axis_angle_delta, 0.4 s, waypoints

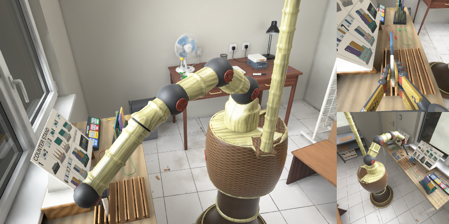R 672 286 72, 15 -69 -71, -97 -22 1, 8. Base. Camera 325 1002 871, 5 -86 -51, -100 -3 -6

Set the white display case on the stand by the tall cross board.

position: 0.3 -1.1 15.5; rotation: 0.12 -0.95 0.29 0.4; gripper: 0.5
base: 0.0 0.0 0.0
